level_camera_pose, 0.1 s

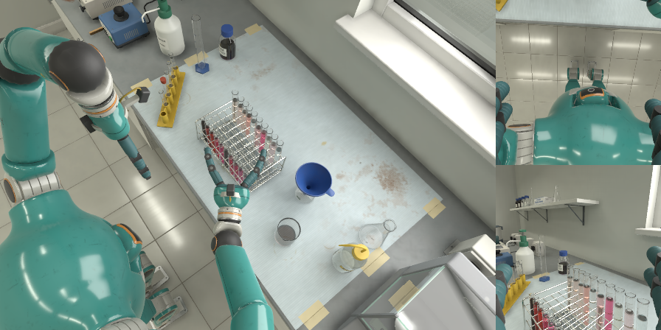R -3 750 388, 7 -11 99, 100 -6 -8, 126, tips 0 -75 146, 12 74 147, -12 74 147. L -227 594 322, 0 100 0, 60 0 -80, 126, tips 0 75 145, 12 -74 147, -12 -74 147. Camera 1042, 4 90 43, 100 -4 0
R499687347507489599600494492126t500500500i500500500m500500500 L443648330500600500560500420126t500500500i500500500m500500500

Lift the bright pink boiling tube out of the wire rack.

R499690347508494599599493491126 L443649330
